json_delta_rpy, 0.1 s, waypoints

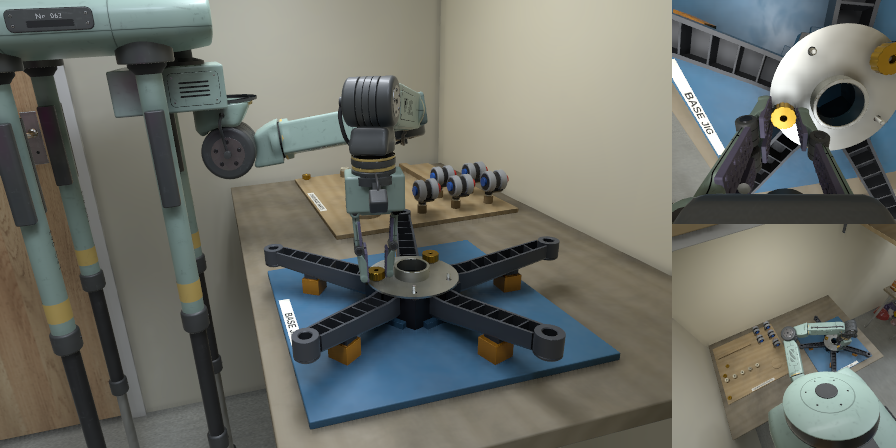R 403 -412 92, 0 0 -100, 97 -26 0, 25. Base. Camera 181 -1066 419, 23 91 -35, 96 -26 -6

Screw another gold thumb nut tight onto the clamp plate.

{"arm": {"position": {"x": 0.4, "y": 0.5, "z": -0.3}, "rotation": {"roll": 0.0, "pitch": 0.0, "yaw": 0.1}, "grip": 0.18}, "base": {"forward": -0.8, "left": -0.3, "turn_left": 0.0}}
